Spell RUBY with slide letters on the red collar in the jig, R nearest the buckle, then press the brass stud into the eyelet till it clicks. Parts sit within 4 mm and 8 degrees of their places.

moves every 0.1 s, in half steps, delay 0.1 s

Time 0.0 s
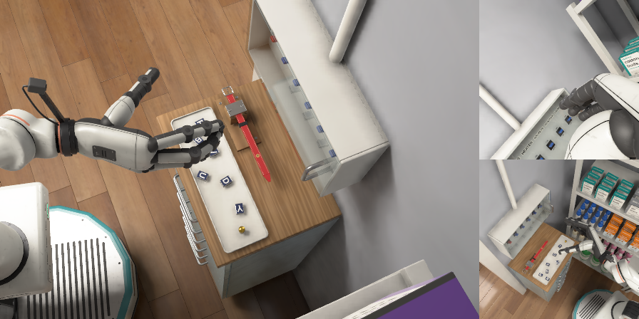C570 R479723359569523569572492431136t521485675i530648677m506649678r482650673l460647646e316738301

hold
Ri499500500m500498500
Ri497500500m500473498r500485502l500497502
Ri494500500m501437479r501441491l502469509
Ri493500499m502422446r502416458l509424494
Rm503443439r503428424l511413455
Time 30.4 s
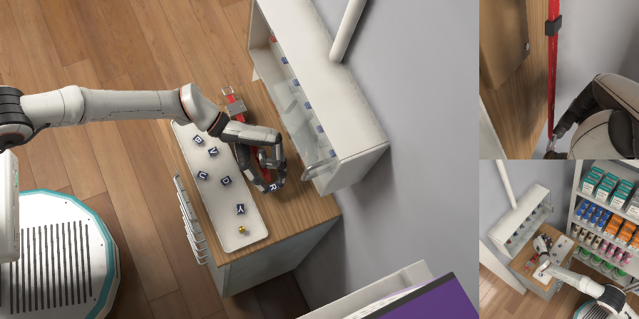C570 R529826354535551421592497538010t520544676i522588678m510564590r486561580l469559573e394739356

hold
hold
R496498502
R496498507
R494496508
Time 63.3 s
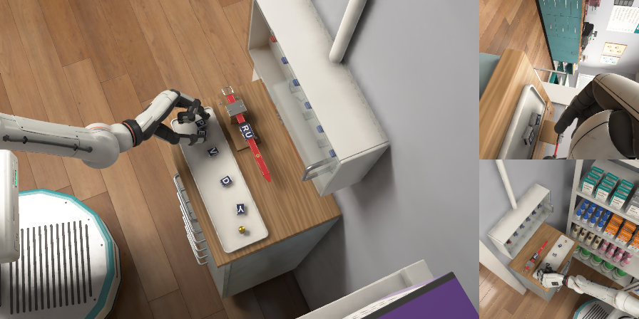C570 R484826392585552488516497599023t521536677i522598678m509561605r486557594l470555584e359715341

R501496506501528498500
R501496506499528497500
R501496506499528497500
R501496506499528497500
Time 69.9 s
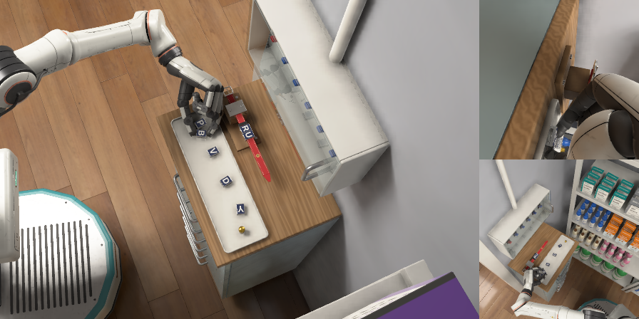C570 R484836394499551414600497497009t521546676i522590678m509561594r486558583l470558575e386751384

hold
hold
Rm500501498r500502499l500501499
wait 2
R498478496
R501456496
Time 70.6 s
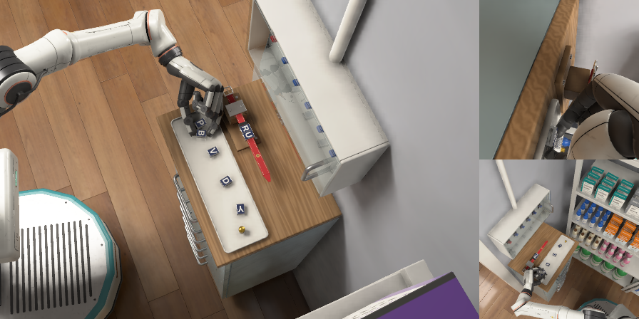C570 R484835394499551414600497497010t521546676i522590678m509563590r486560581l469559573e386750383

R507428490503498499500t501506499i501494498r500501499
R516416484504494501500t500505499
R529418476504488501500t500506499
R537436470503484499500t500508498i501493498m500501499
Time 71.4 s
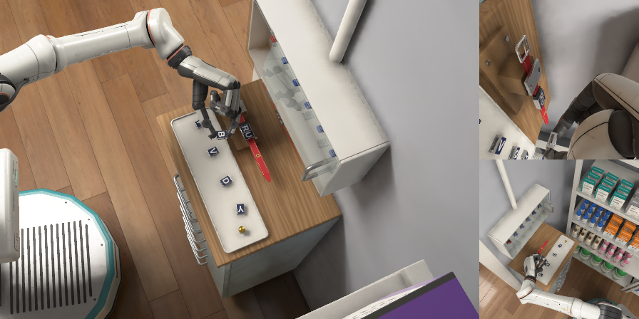C570 R500814380514554417599497514009t521546676i522590678m509564589r485561580l468559572e382736368

R539502403503480499500
R545506402501480498500t501514496
R557514416499482497500
R572524433499482497500
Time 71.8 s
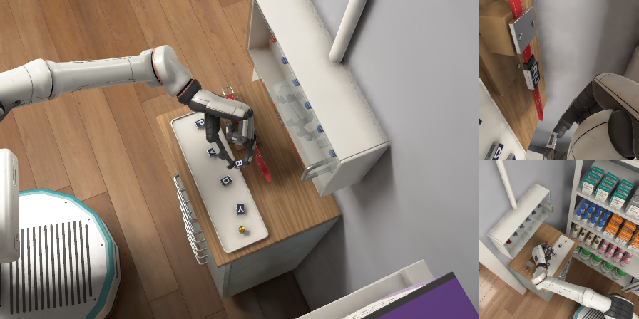C570 R511815361525553419596497527009t521546676i522589677m509564589r485561580l468559572e383731358

R574530451499482497500
R568536464499482497500
R553534476498486496500
R538528483498490496500
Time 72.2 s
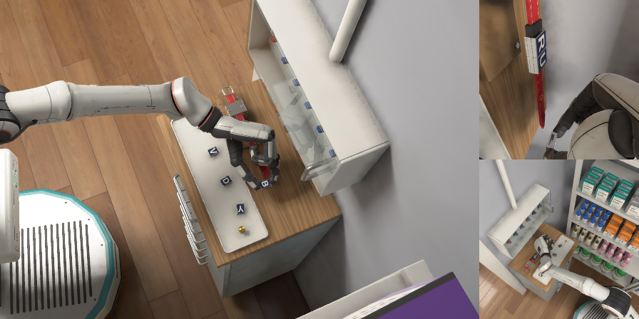C570 R526822353534552421593497538009t521546676i522589677m509564589r485561580l468559572e391736354

R519518494
R506510502
R499504509t501511497i502488497r500500499
R495500511498498499500t500507498i501493498m500500499
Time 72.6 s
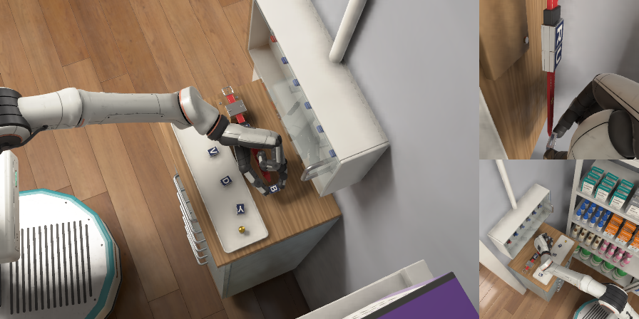C570 R529825353536551422592497540009t521546676i522589678m509564589r485561580l468559572e393738355

Rt500505499i501494499m499500500
Rm500500501r500500501
Rl501500501
hold
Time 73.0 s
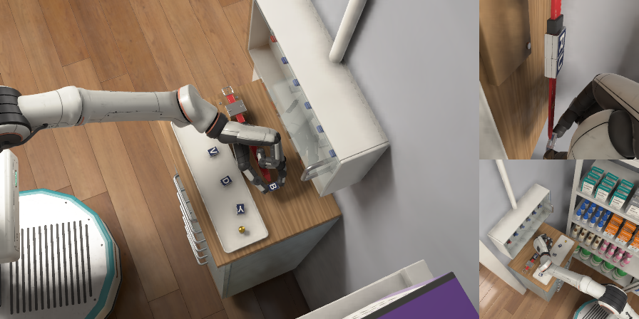C570 R529825354536550422591497540010t520546676i522590678m509564590r486561580l469559573e393738355

hold
hold
hold
R497498501
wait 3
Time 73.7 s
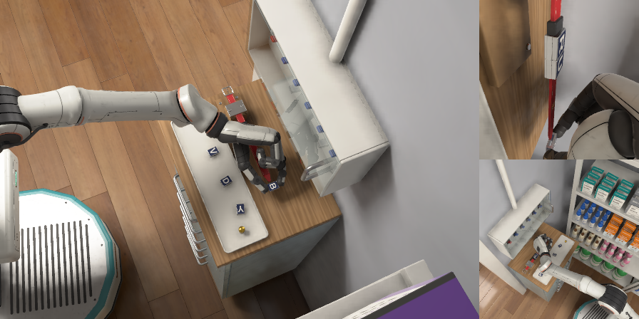C570 R529825354536550422591497540010t520545676i522590678m509564590r486561580l469559573e393738355

R496498502500502500500
R494498505
R493498510
R492498509
R490498515
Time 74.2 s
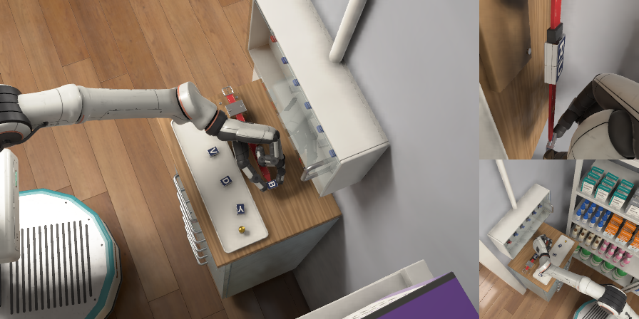C570 R528825356536550421592497540010t520545676i522590678m509564590r486561580l469559573e392738356

R488498521
R483498532
R479498541
R472498559
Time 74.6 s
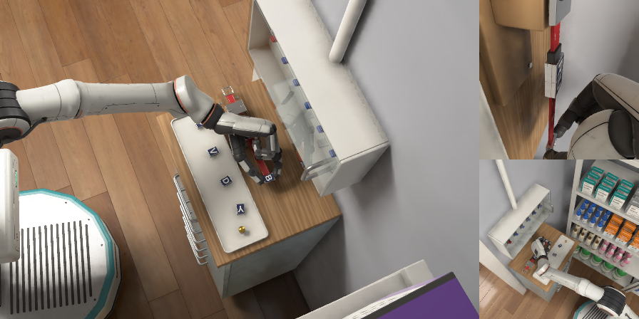C570 R525825362536550421592497540010t520545676i522590678m509564590r486561580l469559573e391738359

R467498574
R464498582t501507498
R464498577t501508498i501492498r500500499
R473498554t501510497i501490497
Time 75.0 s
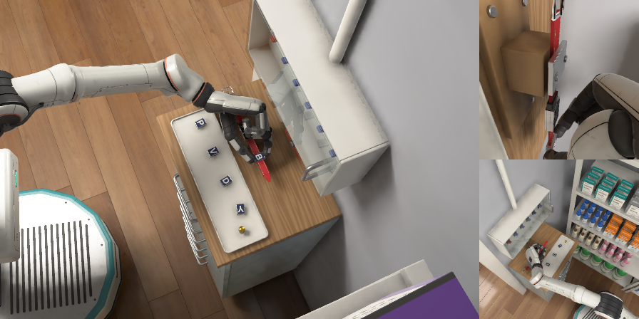C570 R518825378536550422592496540010t520545676i522589678m509564590r486561580l469559573e388739366

R485498529t501512497i501489497m500500499
R493498510t501513496i501487496l501500499
R495498504t501508498i501492498
R496498502t501506498i501494498
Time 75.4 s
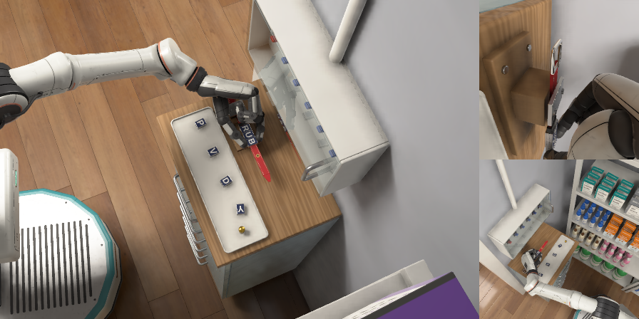C570 R516825385536550421592497539009t520546676i522589678m509564589r486561580l469559572e388740368

Rt501508498i501492498
Rt501510498i501490498
Rt502511497i502489497
Rt501509498i501491498
Rt501503499i501497499
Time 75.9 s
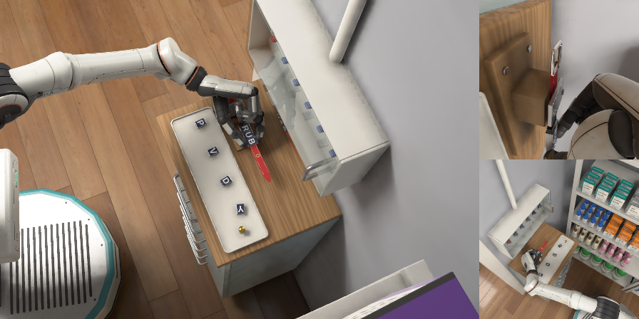C570 R516826385536550421592497539010t520546676i522589678m509564589r486561580l469559572e388740368

Rt500499500i500501500
R498498499t500498500i500502500
R498496499t500498500
R498490496t501498500i500502500
R497482491t501493500i500506500m500499503r500499502l500499502
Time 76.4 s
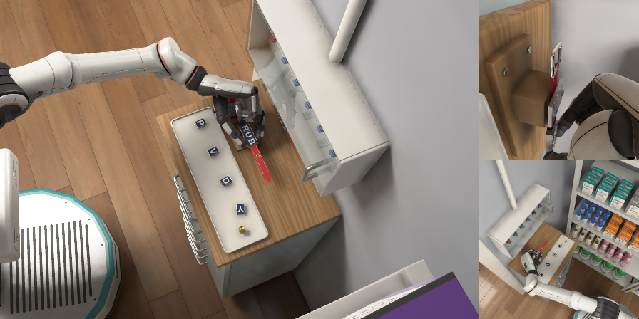C570 R516825385536550421592497540013t520543676i522591678m509564589r486561580l469559572e388740368

R490474476i500505500r500498506
R480472458498502499500m500498510r500498505l500499506
R470476434498506499500t501498500m499500508r500498509l502496506
R468486415498510499500t501499500m500499506l501498508
